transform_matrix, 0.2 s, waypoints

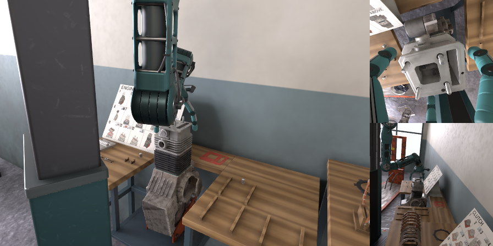R 265 239 210, 0 1 -100, -31 -95 -1, 138, tips 0 -77 153, 69 40 153, -66 38 153. Base. Camera -151 -449 485, 53 79 -32, 84 -55 4
matrix: 0.952 -0.307 0.002 0.265 -0.307 -0.952 0.006 0.239 0.001 -0.006 -1.000 0.210; gripper: 0.138; thumb: 0.000 -0.077 0.153; index: 0.069 0.040 0.153; middle: -0.066 0.038 0.153
base: 0.000 0.000 0.000

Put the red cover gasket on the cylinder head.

matrix: 0.952 -0.307 0.002 0.265 -0.307 -0.952 0.005 0.239 0.000 -0.005 -1.000 0.210; gripper: 0.136; thumb: 0.000 -0.076 0.152; index: 0.067 0.038 0.153
